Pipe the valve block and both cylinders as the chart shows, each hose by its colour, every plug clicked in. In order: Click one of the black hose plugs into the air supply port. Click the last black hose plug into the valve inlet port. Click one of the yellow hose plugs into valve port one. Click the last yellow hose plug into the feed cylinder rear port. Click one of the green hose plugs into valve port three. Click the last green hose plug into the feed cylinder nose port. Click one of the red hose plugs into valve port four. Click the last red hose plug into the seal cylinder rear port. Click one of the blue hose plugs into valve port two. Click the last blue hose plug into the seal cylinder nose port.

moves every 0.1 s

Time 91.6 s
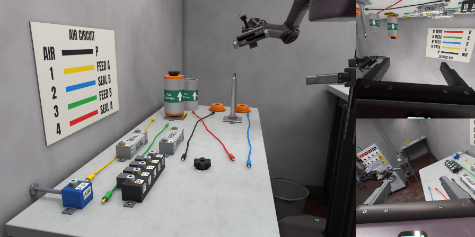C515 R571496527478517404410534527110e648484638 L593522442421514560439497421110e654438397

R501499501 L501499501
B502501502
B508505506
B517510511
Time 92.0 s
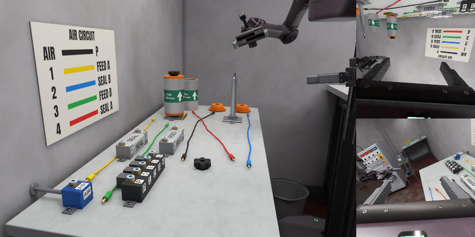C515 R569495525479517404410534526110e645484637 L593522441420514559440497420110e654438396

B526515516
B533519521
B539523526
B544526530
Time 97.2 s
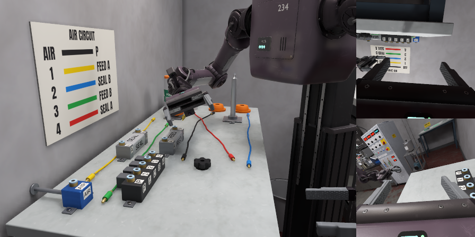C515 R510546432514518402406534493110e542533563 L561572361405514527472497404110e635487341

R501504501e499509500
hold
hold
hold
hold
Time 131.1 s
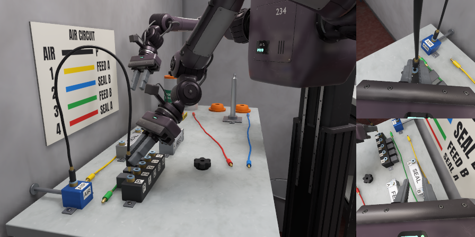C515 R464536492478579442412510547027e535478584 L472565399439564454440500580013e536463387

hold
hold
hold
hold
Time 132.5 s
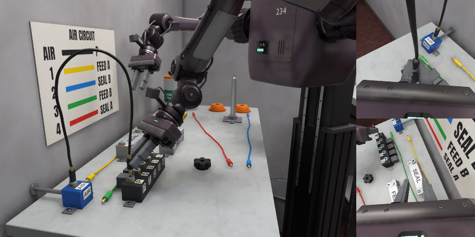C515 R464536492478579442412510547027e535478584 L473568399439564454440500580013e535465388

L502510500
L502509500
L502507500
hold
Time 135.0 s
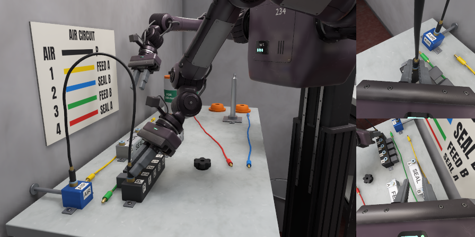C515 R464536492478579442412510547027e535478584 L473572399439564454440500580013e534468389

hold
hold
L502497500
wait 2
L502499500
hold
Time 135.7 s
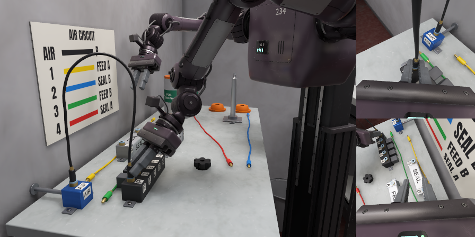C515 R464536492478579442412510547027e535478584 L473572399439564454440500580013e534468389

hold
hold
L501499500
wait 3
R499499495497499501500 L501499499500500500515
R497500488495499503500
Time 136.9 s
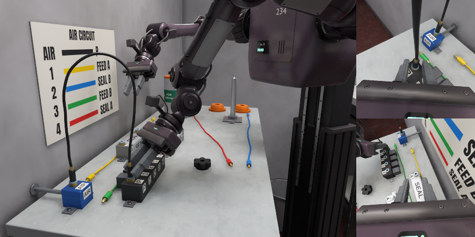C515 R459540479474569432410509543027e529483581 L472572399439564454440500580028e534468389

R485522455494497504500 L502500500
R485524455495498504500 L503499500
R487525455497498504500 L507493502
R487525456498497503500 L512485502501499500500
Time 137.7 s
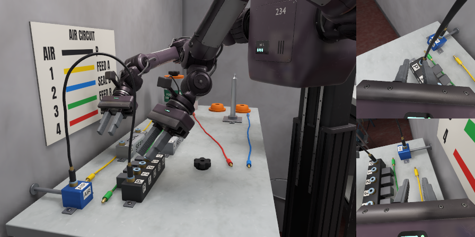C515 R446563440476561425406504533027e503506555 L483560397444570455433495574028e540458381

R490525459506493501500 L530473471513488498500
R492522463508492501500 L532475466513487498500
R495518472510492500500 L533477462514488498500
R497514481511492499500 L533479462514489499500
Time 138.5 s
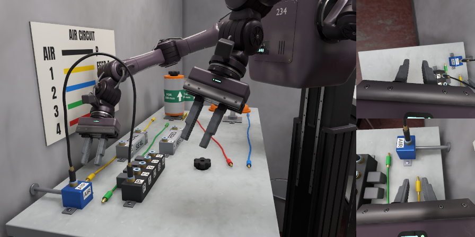C515 R442577421490576436401500515027e491507525 L510542367459586472413471540028e590453342

L523491475514489502500
L517494481512490502500
L511496488509493502500
L506497494506496501500
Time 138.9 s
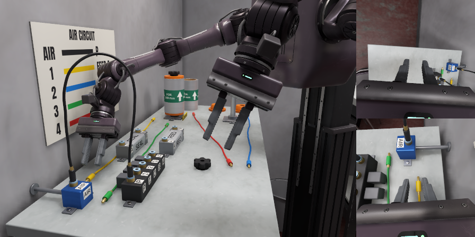C515 R442576421490576436401500515027e491507525 L517539358459589482410462521028e610465337

L503498498503498501500
hold
hold
hold
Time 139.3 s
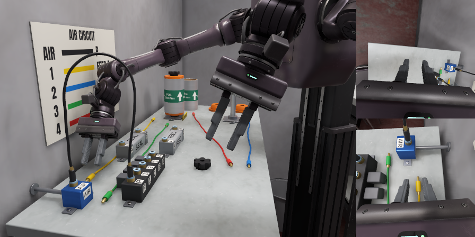C515 R442576421490576436401500515027e491507525 L518539358458589484410461519028e613467337

hold
hold
R501499503 L501499502
hold
hold
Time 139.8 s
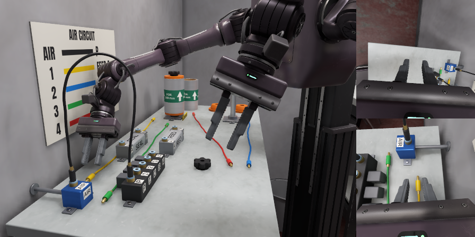C515 R442576421490576436401500515027e491507526 L518539358458589484410461519028e613466337

R500499501
hold
R501500501
R501503503
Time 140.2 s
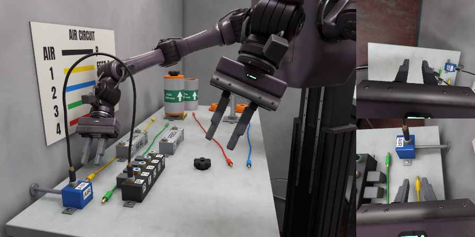C515 R442577421490576436401500515027e491507526 L518539358458589484410461519028e612466337

R500507504500501500500
R499511504500503500500
R499514504500503500500
R499515501
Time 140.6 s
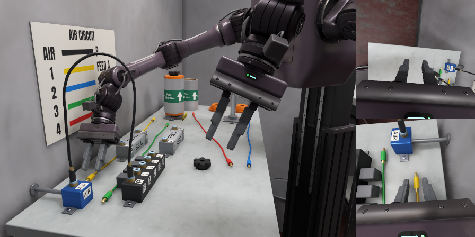C515 R441582423488576437402500519027e492509526 L518539358458589484410461519028e612466337

R500513498
R501510497
R500507499
R501503500
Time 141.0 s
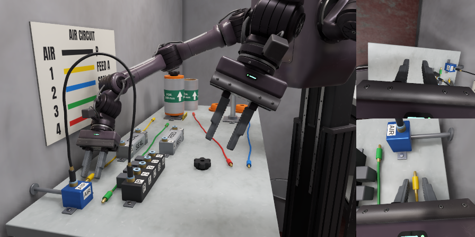C515 R441586421488576437402500518027e492511523 L518539358458589484410461519028e612466337

hold
hold
R501500501500500500473
hold
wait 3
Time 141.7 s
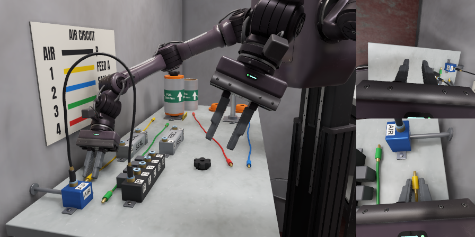C515 R440586422488576437402500519013e492511523 L518539358458589484410461519028e612466337

hold
hold
hold
R503494500501499501500
R505488501501497502500
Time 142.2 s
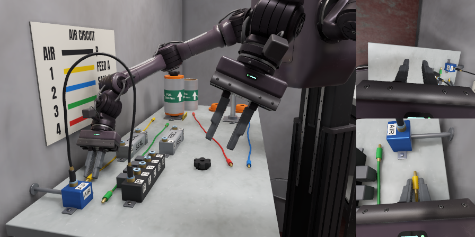C515 R441586421488577437402500518012e492510523 L518539358458589484410461519028e612466337

R506481500502494504500
R509477500503491506500
R511474499504488509500
R513475498505486510500
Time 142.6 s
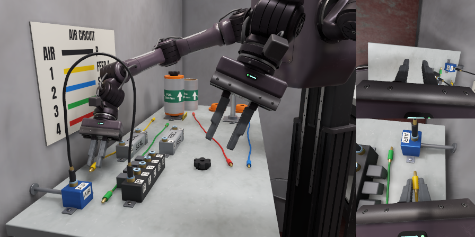C515 R444577421489578439401490505012e491505526 L518539358458589484410461519028e613466337

R514476497506486510500
R515476496506487511500
R516476495506487512500
R517477495506487511500
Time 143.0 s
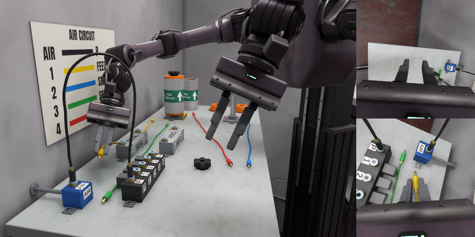C515 R451567419487582444405474483012e489498526 L518539358458589484410461519028e612466337

R517477495506487511500
R517479495507487512500
R517481495507488512500
R516482495507488512500
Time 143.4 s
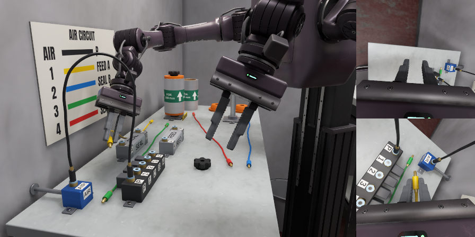C515 R458558416483584449416460462012e488491524 L518539358458589484410461519028e612466337

R516484495507488512500
R516486495508489513500
R514488496508489513500
R514489496508489512500
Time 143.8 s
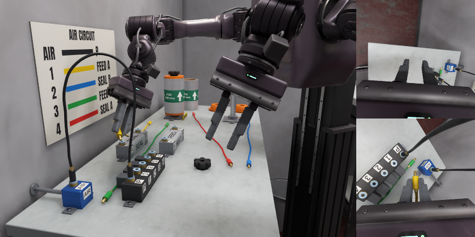C515 R464551414475586455433451444012e487485519 L518539358458589484410461519028e612466337

R513492497508489512500
R512494497508489513500
R511496497509490513500
R510497497509490512500
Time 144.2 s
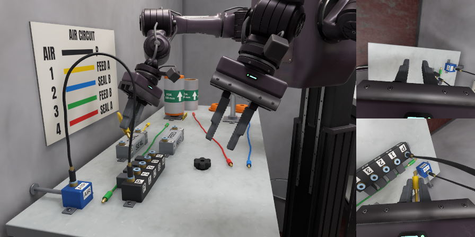C515 R469549412465585461454448428012e486480512 L518539358458589484410461519028e612466337

R510499497509490512500
R509501498509490513500
R507503499510490513500 L500499502
R506504499510491512500
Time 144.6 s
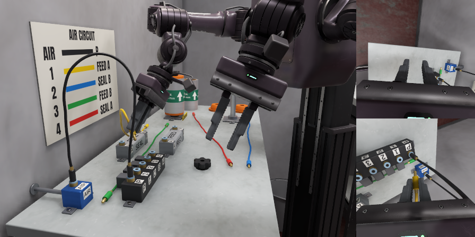C515 R473550410454583467475453415012e487477504 L518539358458589484410461519028e612466337

R506506499510491512500e504493477
R505508499510490512500e506486476
R504508500510490512500e507487477
R504508500510491512500e509488475
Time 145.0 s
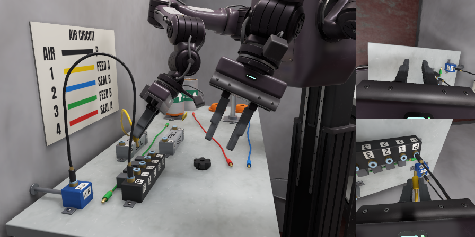C515 R475553409444578472496464407012e490472494 L518539358458589484410461519028e612466337

R503509501511491511500e511487473
R502510501511491511500e511492474
R502511501511491511500
R502511501512491511500e512499474
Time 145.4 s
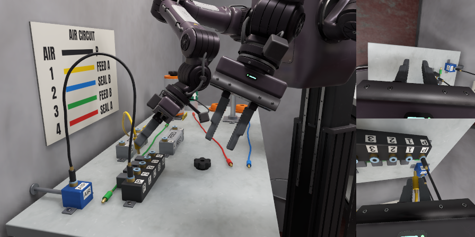C515 R476558409435572476515481403012e494469483 L518539358458589484410461519028e612466337

R501512502511491511500e515495472
R501511501510492510500e514498476
R501509501507495507500
R501507502505497504500
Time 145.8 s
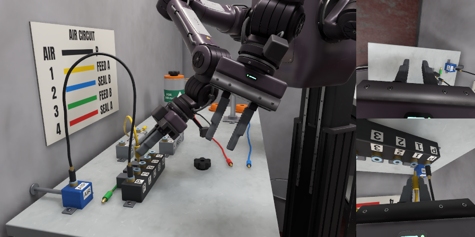C515 R476563409427565478527498404012e500468473 L518539358458589484410461519028e612466337

hold
hold
R500499501
hold
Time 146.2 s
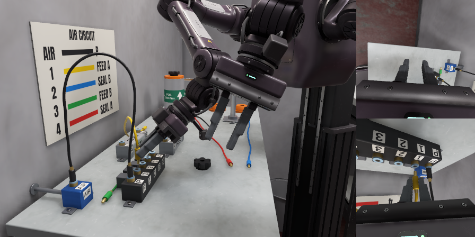C515 R476564409427565479528501404012e500469472 L518539358458589484410461519028e612466337

R501500501
R499502501 L501499501
R498504500
R498504500
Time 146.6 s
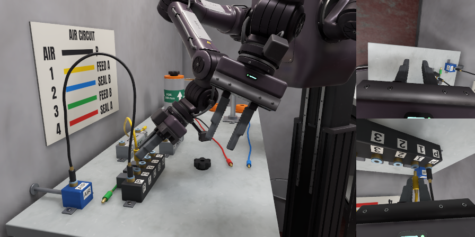C515 R475565409427565479528501404012e500469472 L518539358458589484410461519028e612466337

R500503501
R501504502
R501507502
R501509501
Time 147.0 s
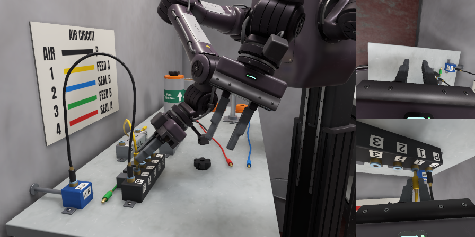C515 R475568409427565479528501404012e500471471 L518539358458589484410461519028e612466337

R501510501
hold
R501507501
hold
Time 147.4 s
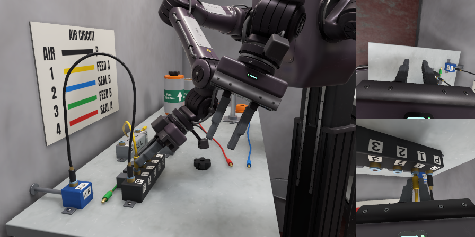C515 R475569409426564479528501404012e501473470 L518539358458589484410461519028e612466337

hold
R501509501
R501514501
R501517501
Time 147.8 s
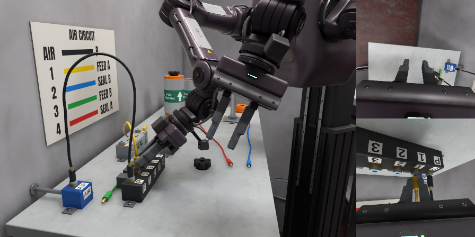C515 R475570409425563478528501404012e501473470 L518539358458589484410461519028e612466337

R501520501
hold
hold
R501510502
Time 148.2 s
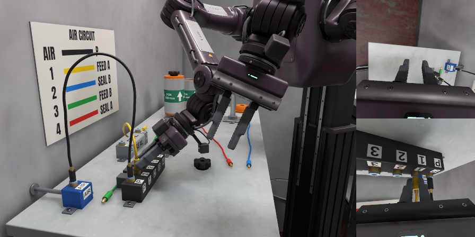C515 R475571409424562478528501404012e501475469 L518539358458589484410461519028e611466337

R501504502501499496500
R501501502
R501498502
R501497501
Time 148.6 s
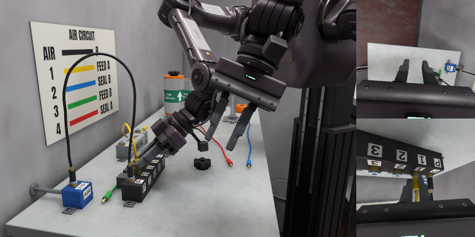C515 R475571409426564478529500404012e501473470 L518539358458589484410461519028e612466337

hold
hold
hold
R501499501
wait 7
R501499501500500500515
hold
hold
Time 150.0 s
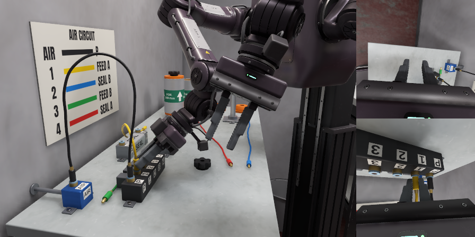C515 R475571409427565479529501404012e501473470 L518539358458589484410461519028e612466337

hold
hold
hold
hold
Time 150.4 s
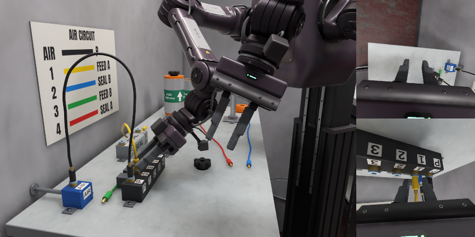C515 R475571408427565478529501404027e501473470 L518539358458589484410461519028e612466337

R502496505
R505491510499501499500
R507486518498502498500
R507482526496503496500
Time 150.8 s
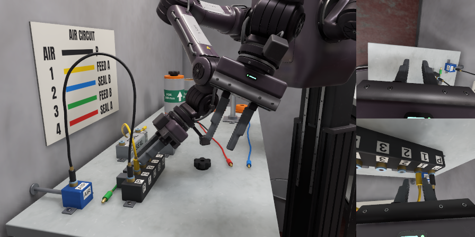C515 R477568412427565479528499404027e499470473 L518539358458589484410461519028e612466337

R504481532494506494500
R501481535492508492500
R498480537490509490500
R496479539490510489500
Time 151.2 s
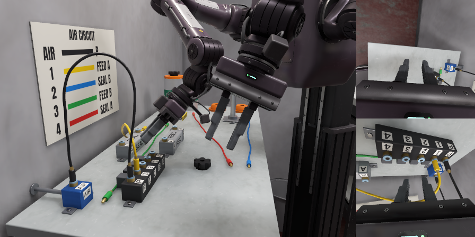C515 R477559427433571478516485402027e493462491 L518539358458589484410461519028e612466337

R494478541490511489500
R492477543490511489500
R490475544490510489500
R489474544491510490500
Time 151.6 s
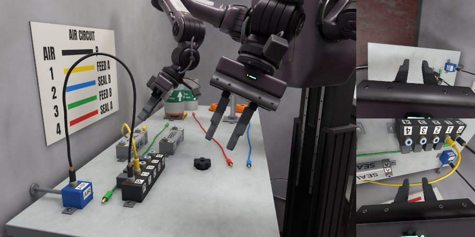C515 R473549445442578476497469405027e492456522 L518539358458589484410461519028e612466337

R489473543491510490500
R488471542491510490500
R486470541492511490500
R486469540492511490500
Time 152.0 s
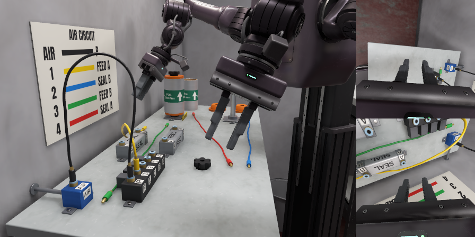C515 R468537463451583474477459412027e502459552 L518539358458589484410461519028e612466337

R485468537492512490500
R485468534493513489500
R487471529493512490500
R490475523494512491500
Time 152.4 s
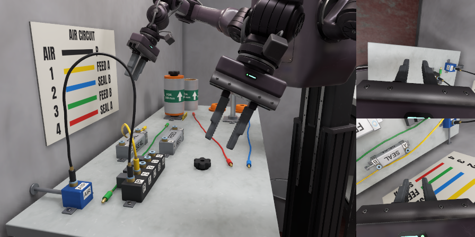C515 R461523478460587472455454423027e512464567 L518539358458589484410461519028e612466337

R493481515495510493500
R496488509497507496500
R498494505499504498500
hold
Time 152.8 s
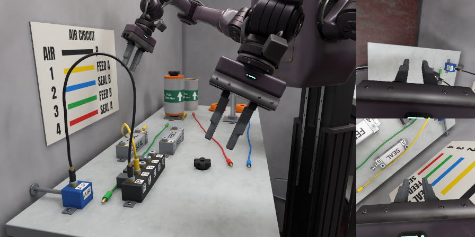C515 R459518483463588471444454431027e514464569 L518539358458589484410461519028e612466337

R501499500
hold
hold
hold
B499499499
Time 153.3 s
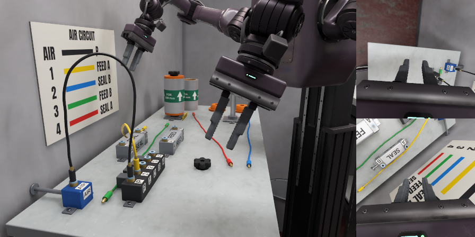C515 R459517483463589472444455431027e514464569 L518539358458589484410461519028e612466337

B496492491
B490479477
R501500505499500500500 B483466462
B477456450
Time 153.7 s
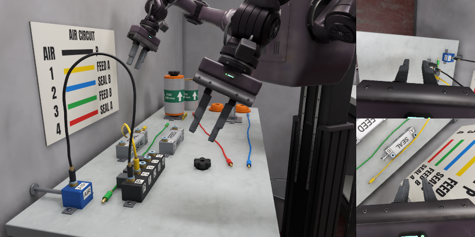C515 R461518504461589475438455436027e522465583 L510540376457589488412461526028e604466345

B474451443
B473449442
B474451445
B477458452
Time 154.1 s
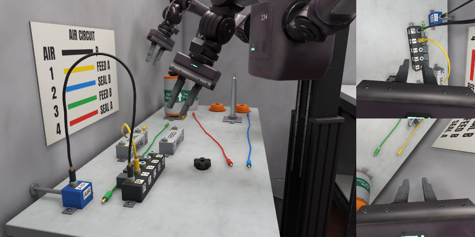C515 R473518555457588481428454448027e546465620 L499539420455589495417461541028e586466371

B483468462
B489480476
B496493491
hold
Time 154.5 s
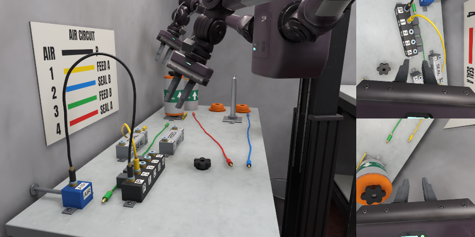C515 R479518570456588484425454453027e558464634 L497539434455589497420461546028e580466383

hold
hold
hold
hold
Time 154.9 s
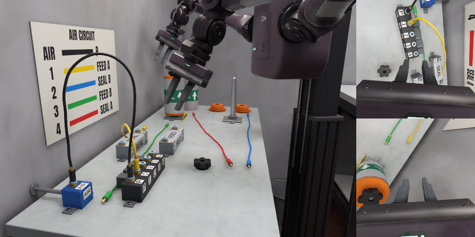C515 R479518569456589484425454452027e558464634 L496539432455589498420461546028e579466382

hold
hold
R500499498
hold
